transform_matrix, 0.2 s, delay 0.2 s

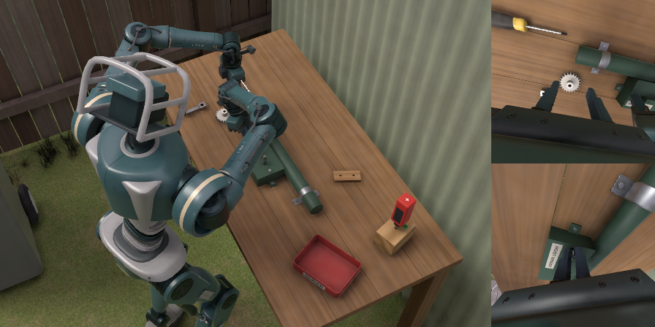R 466 27 69, 7 -32 -94, 97 22 0, 10. L 556 186 132, 0 0 -100, -37 -93 0, 52. Base. Camera -491 -907 1678, 43 43 -80, 68 -73 -3
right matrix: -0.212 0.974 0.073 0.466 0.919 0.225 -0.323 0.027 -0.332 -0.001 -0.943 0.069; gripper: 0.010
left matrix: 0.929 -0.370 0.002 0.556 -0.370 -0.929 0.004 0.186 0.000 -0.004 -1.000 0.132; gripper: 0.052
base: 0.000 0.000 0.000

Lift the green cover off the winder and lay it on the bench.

right matrix: -0.212 0.974 0.073 0.464 0.919 0.225 -0.323 0.026 -0.332 -0.001 -0.943 0.068; gripper: 0.000
